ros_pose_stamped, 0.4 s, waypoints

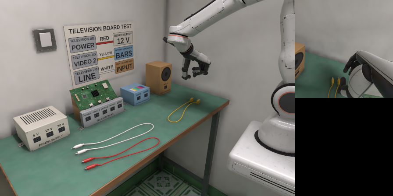R 517 -170 151, 12 -14 -98, -36 -93 9, 7, tips 24 46 154, 25 88 157, 9 62 105, -14 57 94, -30 55 85. Base. Camera 45 789 508, 57 -71 -41, -78 -63 0
pose: {position: {x: 0.5167, y: -0.1698, z: 0.1507}, orientation: {x: 0.979, y: -0.178, z: 0.073, w: 0.061}}
gripper: {position: 0.0069}
thumb: {thumb_x: 0.0244, thumb_y: 0.0463, thumb_z: 0.1542}
index: {index_x: 0.0253, index_y: 0.0875, index_z: 0.1565}
middle: {middle_x: 0.0088, middle_y: 0.0616, middle_z: 0.1053}
ring: {ring_x: -0.0140, ring_y: 0.0570, ring_z: 0.0938}
little: {little_x: -0.0299, little_y: 0.0553, little_z: 0.0846}
base: {forward: 0.0000, left: 0.0000, turn_left: 0.000}

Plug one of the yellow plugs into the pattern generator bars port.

pose: {position: {x: 0.5218, y: -0.1701, z: 0.1056}, orientation: {x: 0.916, y: -0.383, z: 0.072, w: 0.091}}
thumb: {thumb_x: 0.0246, thumb_y: 0.0464, thumb_z: 0.1539}
index: {index_x: 0.0248, index_y: 0.0875, index_z: 0.1565}
middle: {middle_x: 0.0086, middle_y: 0.0620, middle_z: 0.1046}
ring: {ring_x: -0.0142, ring_y: 0.0568, ring_z: 0.0934}
little: {little_x: -0.0298, little_y: 0.0553, little_z: 0.0839}
